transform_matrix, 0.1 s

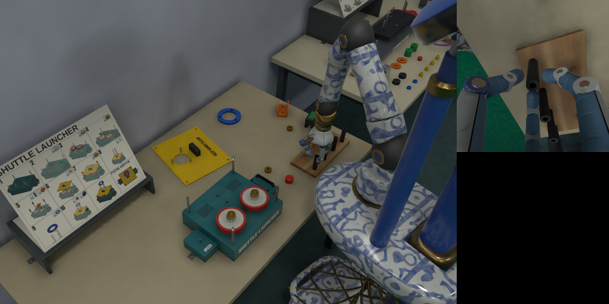R 372 -88 825, -1 0 -100, 81 -59 0, 28, tips 0 -22 147, 19 11 147, -19 11 147. Base. Camera -353 924 2022, 56 -44 -70, -62 -78 0
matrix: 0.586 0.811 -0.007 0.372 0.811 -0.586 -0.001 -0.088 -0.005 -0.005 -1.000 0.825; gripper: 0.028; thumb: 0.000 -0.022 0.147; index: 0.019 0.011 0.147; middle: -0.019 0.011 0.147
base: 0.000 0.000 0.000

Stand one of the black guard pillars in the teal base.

matrix: 0.585 0.811 -0.003 0.372 0.811 -0.585 -0.001 -0.088 -0.003 -0.002 -1.000 0.819; gripper: 0.017; thumb: 0.000 -0.016 0.147; index: 0.014 0.008 0.147; middle: -0.014 0.008 0.147
